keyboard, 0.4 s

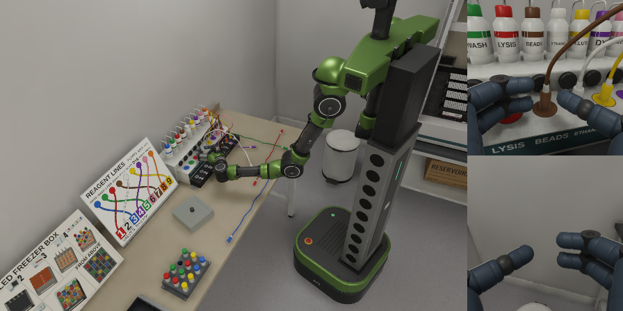R 739 1191 1934, 22 6 97, 97 -8 -21, 22, tips 0 -20 130, 12 19 131, -12 19 131. L -262 1211 1424, -74 3 67, 68 7 73, 22, tips 0 20 130, 12 -19 131, -12 -19 131. Base. Camera 2121, -5 67 74, 100 7 0

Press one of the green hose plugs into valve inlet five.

L> d41 r40 s40 k1 e1 l2
